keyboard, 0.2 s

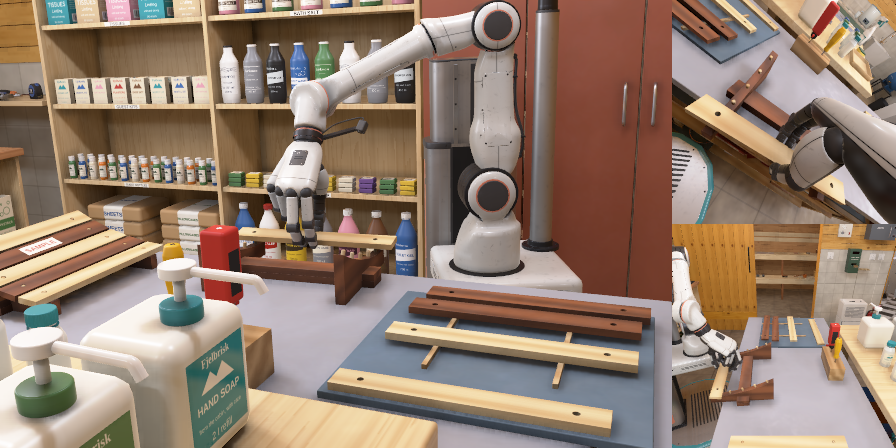R -69 418 1465, 5 99 12, -35 13 -93, 38, tips 22 36 176, 33 95 178, 9 95 178, -15 61 80, -31 59 72. Base. Camera 483, -1 26 96, 100 4 0

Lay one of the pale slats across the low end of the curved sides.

> d1 f4 w3 x15
